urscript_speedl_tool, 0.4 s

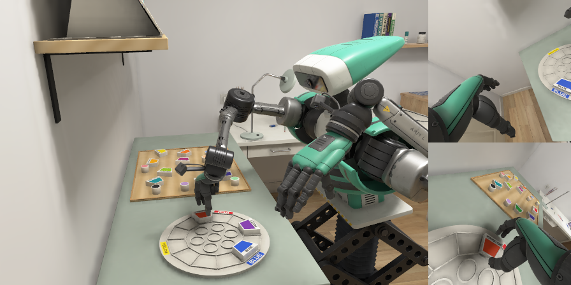R -41 514 926, 0 100 -1, -31 1 95, 56, tips 15 11 124, 24 82 126, 6 82 126, -10 42 59, -21 39 54. L 170 314 581, 0 100 0, 91 0 42, 96, tips 15 12 123, 21 -106 124, 4 -106 125, -13 -107 122, -28 -104 102. Base. Camera 570, -1 32 95, 100 2 0

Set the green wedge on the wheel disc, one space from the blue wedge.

speedl(in_tool([-0.037, 0.142, -0.063, -0.02, -0.01, 0.15]), a=5) # right
rq_move(108) # right
set_thumb([0.000, 0.003, 0.000]) # right
set_index([0.000, 0.000, 0.000]) # right
set_middle([0.000, 0.000, 0.000]) # right
set_ring([0.000, -0.001, 0.008]) # right
set_little([-0.001, 0.000, 0.007]) # right
speedl(in_tool([0.000, 0.000, 0.000, 0.00, 0.00, 0.00]), a=5) # left
rq_move(0) # left
set_thumb([0.000, 0.000, 0.000]) # left
set_index([0.000, 0.000, 0.000]) # left
set_middle([0.000, 0.000, 0.000]) # left
set_ring([0.000, 0.000, 0.000]) # left
set_little([0.000, 0.000, 0.000]) # left
set_base([0.000, 0.000, 0.000])
